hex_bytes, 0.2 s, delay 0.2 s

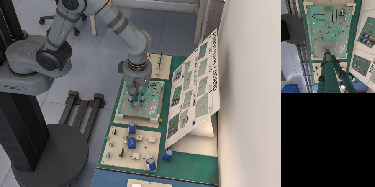R -16 903 794, -3 100 1, 83 2 55, 22. Base. Camera 1775, 0 73 68, 100 0 0

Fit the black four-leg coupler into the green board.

7837E87F67FF7FB9BDE69800800800
